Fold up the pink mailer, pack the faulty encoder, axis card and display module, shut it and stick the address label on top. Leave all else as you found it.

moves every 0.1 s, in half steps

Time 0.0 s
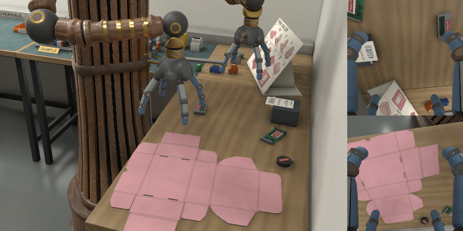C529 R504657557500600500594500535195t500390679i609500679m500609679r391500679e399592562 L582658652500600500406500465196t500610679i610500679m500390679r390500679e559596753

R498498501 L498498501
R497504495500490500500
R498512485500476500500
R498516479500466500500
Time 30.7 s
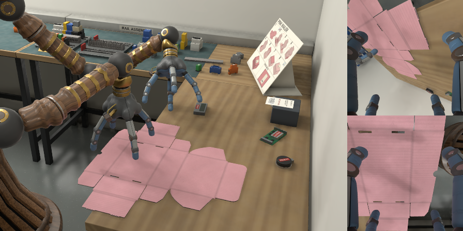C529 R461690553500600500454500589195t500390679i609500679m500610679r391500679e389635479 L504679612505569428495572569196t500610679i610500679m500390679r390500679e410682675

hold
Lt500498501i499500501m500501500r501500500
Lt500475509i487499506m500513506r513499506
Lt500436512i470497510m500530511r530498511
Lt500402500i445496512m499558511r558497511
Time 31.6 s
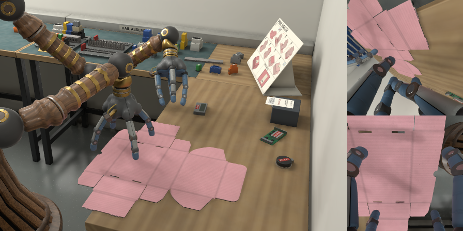C529 R461690553500600500454500589195t500390679i609500679m500610679r391500679e389635479 L504679612505569428495572569000t500473661i539495691m499461691r461496691e410683675

Lt500496497i493500499m500508499r508500499
R494506498 L506500493i494500499
R479538500 L537512477498502501500m500503500
R468566502500502500500 L569526459494506500500t500500499m500505499
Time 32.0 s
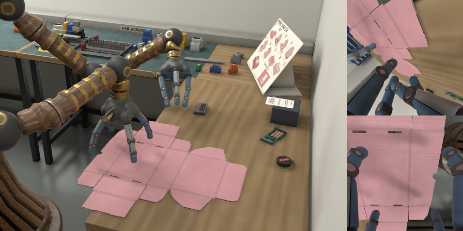C529 R458696553500600500454500589195t500390679i609500679m500610679r391500679e388638478 L510681609504568427496573568000t500472661i533494690m499462691r467496690e413680674

R477564502499502498500 L584532451494506500500t500500499
R489544501499500496500 L586532451494504498500t500498498m500505499
R494530498498500491500 L581528454492504498500t500499499m500504499
R494524498496500486500 L576526457492502498500t500495496
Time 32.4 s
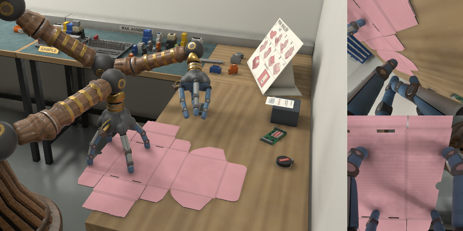C529 R456705553505600499455503589195t500390679i609500679m500610679r391500679e384644478 L528688598499563423498577564000t500473661i532494690m499464690r468496690e426668668

R491518502493500479500e489506489 L568528459495502496500t500499499
R491512502491500473500i500500499 L556532462495500496500m500503499
R492512500490500470500 L537540465495498496500t500498498
R492514500488500468500i501501499 L515548469494498498500t500499499
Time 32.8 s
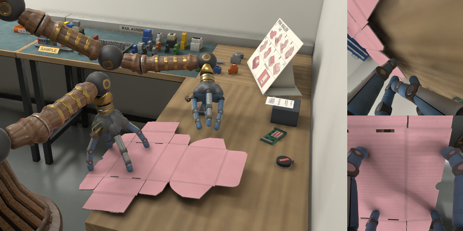C529 R456708554525597492457518589195t500390679i609500679m500610679r390500679e380646474 L539696590498560420500580560000t500472661i532494690m499465690r468496690e436654660

R492514500489500466500t500501500 L503544474494498498500m500501500
R494514500489500466500r500499500 L497532474
R494514500488500468500 L490516462496498499500
R496514501488500468500m501499500 L482506445494500498500
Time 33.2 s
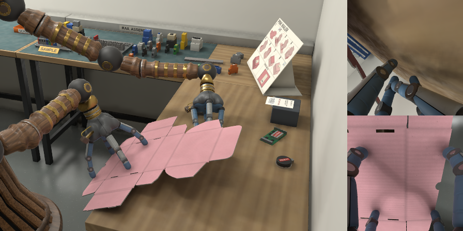C529 R456711554548586484464535586195t500391679i610500678m499610679r390500679e375650472 L539703583499556417500583556000t500473661i532495690m499463690r468496690e436654655

R496508501490500476500 L479502434494500498500m500503499
Ri500500501 L479500432496498499500
R499500498499500498500 L479498432494498500500
R501500498 L478500436494500500500
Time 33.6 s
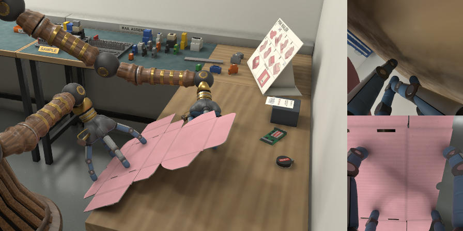C529 R456711554554582482467541585195t500391679i611500679m500610678r390500679e374651472 L535703570499553415500585553000t500473661i532494690m499465690r468496690e433659649

L484500454t500499499
L491498481498500499500
Ri499499500r500501501
hold
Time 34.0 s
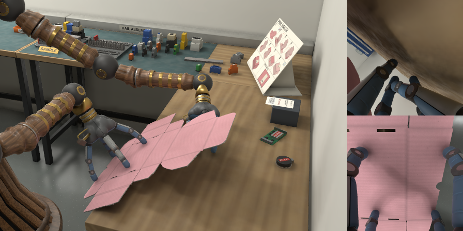C529 R456711554554582482467541585195t500391679i610500679m501610678r390500679e374651472 L534703564499552414500586552000t500472660i532494690m499464690r468496690e432660647

hold
Ri499500500
hold
Ri499500500m499498501r501500500
Rr501500499
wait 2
R501494498504502514500 L496496501
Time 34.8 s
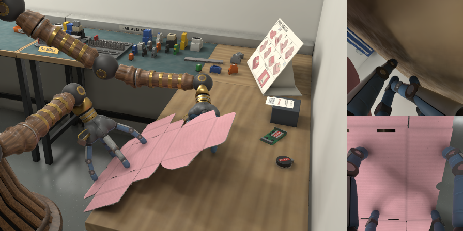C529 R456711554553583483466540585195t500391679i609500679m500610679r390500678e374651472 L534703564499552414500586552000t500472660i532494690m499464690r468496690e432660647

R501488498508502529500
R502486499511500536500
R504488499513500537500t500499500i501500500 Lm500503500
R504492499513500537500r502500501
